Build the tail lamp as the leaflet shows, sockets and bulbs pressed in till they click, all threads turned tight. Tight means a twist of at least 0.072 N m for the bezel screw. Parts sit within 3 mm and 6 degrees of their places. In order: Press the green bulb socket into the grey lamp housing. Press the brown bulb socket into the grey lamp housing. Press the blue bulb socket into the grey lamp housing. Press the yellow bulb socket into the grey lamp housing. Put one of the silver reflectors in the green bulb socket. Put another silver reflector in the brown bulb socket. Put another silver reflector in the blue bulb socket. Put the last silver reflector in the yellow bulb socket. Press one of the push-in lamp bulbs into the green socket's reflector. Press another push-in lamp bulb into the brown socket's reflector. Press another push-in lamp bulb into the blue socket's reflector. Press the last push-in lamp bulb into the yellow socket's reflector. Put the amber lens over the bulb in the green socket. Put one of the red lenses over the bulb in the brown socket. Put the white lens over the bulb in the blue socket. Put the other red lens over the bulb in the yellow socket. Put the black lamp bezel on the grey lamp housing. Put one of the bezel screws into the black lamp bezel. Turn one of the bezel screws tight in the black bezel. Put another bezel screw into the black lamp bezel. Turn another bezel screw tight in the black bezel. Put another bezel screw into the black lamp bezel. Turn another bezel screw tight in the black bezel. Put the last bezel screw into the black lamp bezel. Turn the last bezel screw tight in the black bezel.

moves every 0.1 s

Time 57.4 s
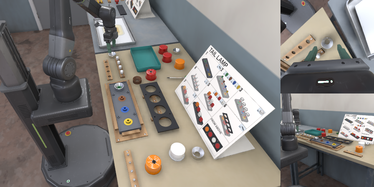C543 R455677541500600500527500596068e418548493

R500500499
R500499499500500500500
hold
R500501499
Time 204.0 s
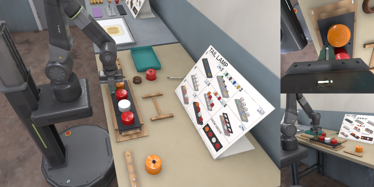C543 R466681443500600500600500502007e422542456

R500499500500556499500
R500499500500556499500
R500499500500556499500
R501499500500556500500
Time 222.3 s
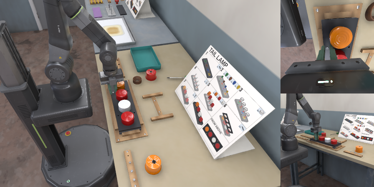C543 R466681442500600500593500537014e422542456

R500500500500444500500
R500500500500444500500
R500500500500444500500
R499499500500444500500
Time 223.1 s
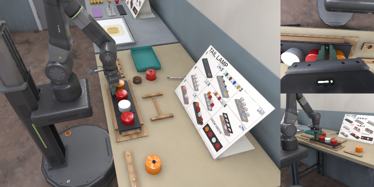C543 R466681443500600500452500588014e422542456

R500500499500444500500
R500500500500444500500
R499500501500444500500
R500500500500444500500
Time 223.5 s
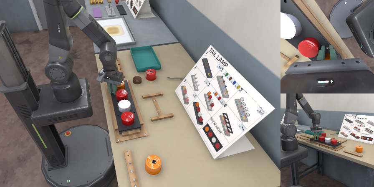C543 R466681443500600500403500524014e422542456

R500500500500444500500
R500500500500444500500
R499500500500444500500
R499500500500444499500
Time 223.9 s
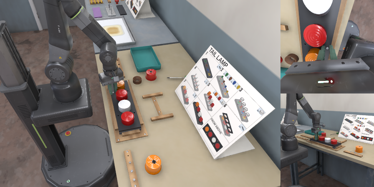C543 R466681442500600500417500444014e422542456

R500500500500444499500
R500500500499444500500
R500500500499457500500
R500500501500479500500
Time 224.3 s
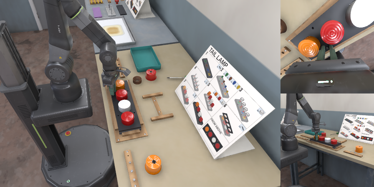C543 R466681442500600500479500402014e422542456

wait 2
R499500500
R499500500500500500500
R500500500500500500485
hold
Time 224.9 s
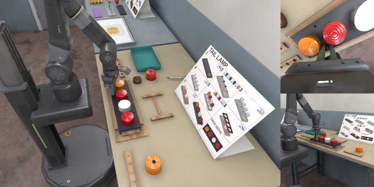C543 R466681443500600500484500401014e422542456

hold
hold
hold
hold
R499500500500504500500
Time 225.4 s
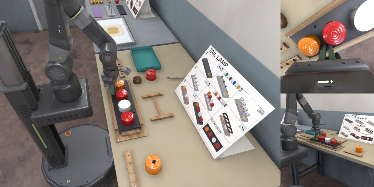C543 R466681442500600500483500401007e422542456

R499500500500523500500
R500500500500544500500
R500500500500554500500
R500500500500556500500
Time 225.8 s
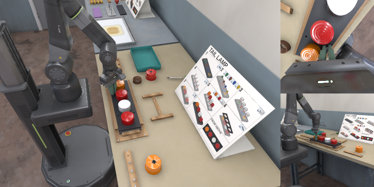C543 R466681442500600500428500431007e422542456

R500500500500556500500
R500500500500556500500
R500500500500556500500
R500500500500556500500
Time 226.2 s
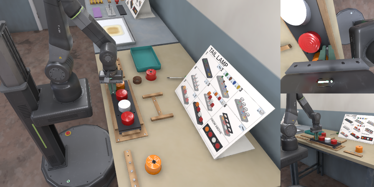C543 R466681442500600500400500507007e422542456

R500500500500556500500
R500500500500556500500
R500500501500556500500
R500500501500556500500
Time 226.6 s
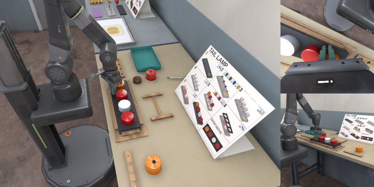C543 R466681442500600500438500579007e422542456

R500500500500556500500
R500500500500556500500
R500500500500556500500
R500500500500556500500
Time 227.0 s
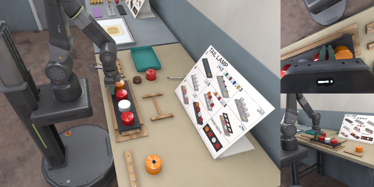C543 R466681442500600500517500599007e422542456

R500500500500556500500
R500500500500556500500
R500500500500556500500
R500500500500557500500
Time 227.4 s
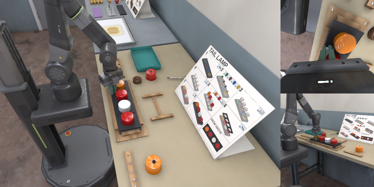C543 R466681442500600500585500553007e422542456

R500500500500557500500
R500500500500556500500
R500500500500556500500
R500500500500552500500
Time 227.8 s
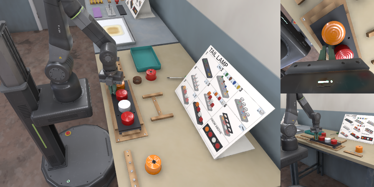C543 R466681442500600500596500474007e422542456

R500500500500533500500
R500500500500513500500
hold
hold
R500500501500500500510
